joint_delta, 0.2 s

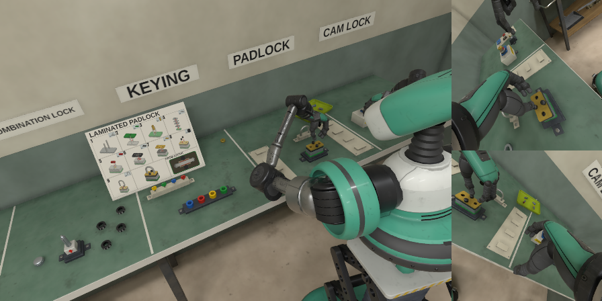R joints 94 72 -71 129 71 -77 47, 463 -203 1022, 0 -1 -100, 98 19 0, 82, tips 15 -2 124, 24 95 125, 7 95 125, -10 40 66, -22 39 59. L joints 66 22 -44 89 74 -86 -28, 527 9 952, -1 1 -100, -20 98 1, 18, tips 15 -31 125, 24 -63 125, 6 -64 125, -10 -40 66, -21 -39 59. Torso joints 226. Camera -357 510 1701, 78 -9 -62, -22 -97 -13

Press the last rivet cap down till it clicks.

R499500499500499501500501t500500500i500500500m500500500r500500500l501501499 L495499499487498509485501t500501499i500500500m500500500r500500500l500500500
